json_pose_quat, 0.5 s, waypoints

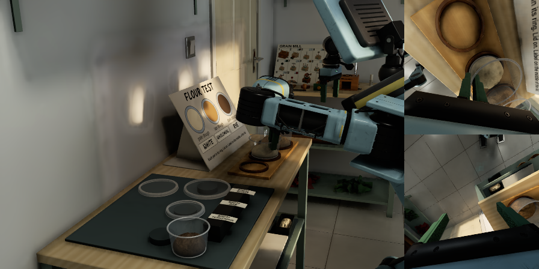R 481 -366 984, 0 0 -100, 0 100 0, 110. L 525 17 870, 19 -11 -98, 85 -47 22, 7. Base. Camera -233 1353 1370, 60 -75 -28, -78 -62 -3
{"right": {"position": [0.481, -0.366, 0.984], "rotation": [0.000, 0.000, 1.000, 0.000], "gripper": 0.110}, "left": {"position": [0.525, 0.017, 0.870], "rotation": [0.097, 0.857, 0.504, 0.054], "gripper": 0.007}, "base": [0.000, 0.000, 0.000]}

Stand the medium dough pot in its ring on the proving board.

{"left": {"position": [0.525, 0.017, 0.863], "rotation": [0.098, 0.856, 0.504, 0.055], "gripper": 0.021}}
